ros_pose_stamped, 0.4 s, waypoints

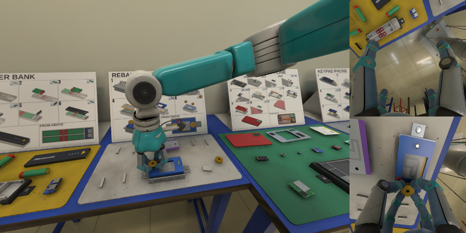R 399 -96 44, 0 -1 -100, -60 80 -1, 17, tips 0 -15 122, 15 0 122, 0 16 122, -15 0 122. L 405 273 269, 0 0 -100, 0 -100 0, 126, tips 0 73 123, 73 0 123, 0 -73 123, -73 0 123. Base. Camera 158 -42 314, 79 -41 -45, -46 -89 0
right_pose: {position: {x: 0.3990, y: -0.0964, z: 0.0444}, orientation: {x: 0.316, y: -0.949, z: 0.004, w: 0.001}}
right_gripper: {position: 0.0173}
right_thumb: {thumb_x: 0.0000, thumb_y: -0.0151, thumb_z: 0.1224}
right_index: {index_x: 0.0155, index_y: 0.0000, index_z: 0.1220}
right_middle: {middle_x: 0.0000, middle_y: 0.0157, middle_z: 0.1220}
right_ring: {ring_x: -0.0154, ring_y: 0.0000, ring_z: 0.1222}
left_pose: {position: {x: 0.4049, y: 0.2733, z: 0.2693}, orientation: {x: 1.000, y: 0.000, z: -0.001, w: 0.000}}
left_gripper: {position: 0.1261}
left_thumb: {thumb_x: 0.0000, thumb_y: 0.0727, thumb_z: 0.1231}
left_index: {index_x: 0.0728, index_y: 0.0000, index_z: 0.1231}
left_middle: {middle_x: 0.0000, middle_y: -0.0728, middle_z: 0.1231}
left_ring: {ring_x: -0.0728, ring_y: 0.0000, ring_z: 0.1231}
base: {forward: 0.0000, left: 0.0000, turn_left: 0.000}

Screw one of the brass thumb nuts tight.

right_pose: {position: {x: 0.3986, y: -0.0966, z: 0.0452}, orientation: {x: -0.124, y: -0.992, z: 0.005, w: 0.002}}
right_gripper: {position: 0.0026}
right_thumb: {thumb_x: 0.0000, thumb_y: 0.0115, thumb_z: 0.1028}
right_index: {index_x: -0.0199, index_y: 0.0000, index_z: 0.0927}
right_middle: {middle_x: 0.0000, middle_y: -0.0201, middle_z: 0.0926}
right_ring: {ring_x: 0.0206, ring_y: 0.0000, ring_z: 0.0931}
left_pose: {position: {x: 0.4046, y: 0.2733, z: 0.2696}, orientation: {x: 1.000, y: 0.000, z: -0.001, w: 0.000}}
base: {forward: -0.0001, left: 0.0000, turn_left: 0.000}
